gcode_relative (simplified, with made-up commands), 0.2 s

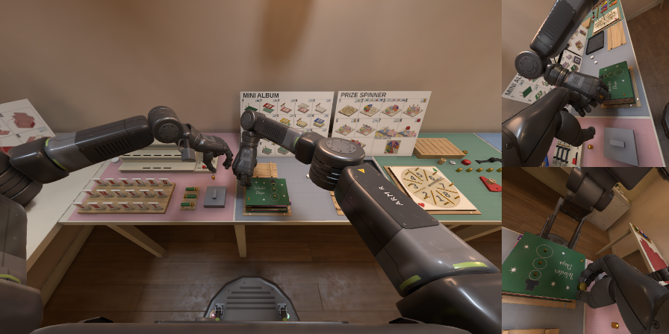R 477 9 81, 0 -1 -100, -95 31 -1, 13, tips 15 32 125, 24 60 126, 6 61 126, -10 41 66, -21 39 60. L 464 108 173, -1 0 -100, -50 87 0, 28, tips 15 -25 125, 24 -68 125, 6 -68 126, -10 -40 66, -21 -39 59. Base. Head 0 47. Camera 86 2 602, 66 0 -75, 0 -100 0

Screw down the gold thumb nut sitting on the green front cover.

T1 G91 G1 X0.9 Y0.2 Z-0.7 A0.0 B-0.4 C-12.2 S0.0
T1 M100 (thumb) 0.9 11.5 -3.3
T1 M100 (index) -1.6 -1.3 -1.4
T1 M100 (middle) 0.1 -6.9 -1.4
T1 M100 (ring) 0.0 0.0 -1.8
T1 M100 (little) -0.3 1.0 -2.0
T2 G91 G1 X-0.1 Y0.4 Z0.0 A0.0 B0.0 C0.0 S27.5
